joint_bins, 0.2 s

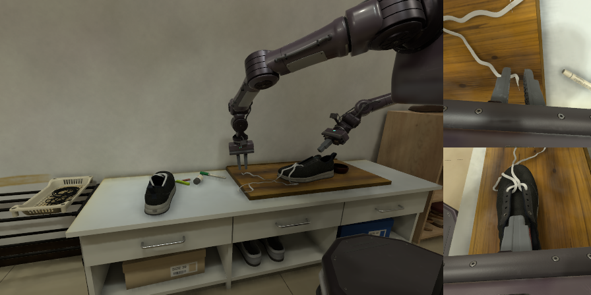R joints 68 37 -99 83 -33 24 -137, 491 -4 556, -6 76 -64, 100 7 0, 0. L joints 65 46 -90 55 -61 4 83, 551 367 473, 6 -15 -99, 27 96 -13, 18. Torso joints 470. Base. Camera -331 704 808, 94 -25 -25, -25 -97 2

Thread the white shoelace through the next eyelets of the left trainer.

128 128 128 128 128 128 128 1 135 134 121 153 124 101 126 42 128 128 128 128
